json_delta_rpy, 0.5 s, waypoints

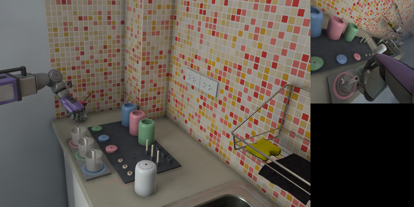R 627 -81 120, 0 0 -100, 28 -96 0, 0, tips 18 38 104, 20 55 103, 7 32 72, -8 29 66, -17 31 58. Base. Camera -36 -1105 746, 70 59 -40, 66 -75 5

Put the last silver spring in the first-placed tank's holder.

{"arm": {"position": {"x": 0.0, "y": 0.7, "z": -12.3}, "thumb": {"thumb_x": 0.1, "thumb_y": 2.2, "thumb_z": -1.9}, "index": {"index_x": 0.1, "index_y": -3.6, "index_z": -2.4}, "middle": {"middle_x": 0.0, "middle_y": 0.0, "middle_z": -0.2}, "ring": {"ring_x": -0.2, "ring_y": 0.1, "ring_z": -1.8}, "little": {"little_x": 0.5, "little_y": 0.1, "little_z": 0.9}}, "base": {"forward": -0.1, "left": -0.1, "turn_left": 0.0}}
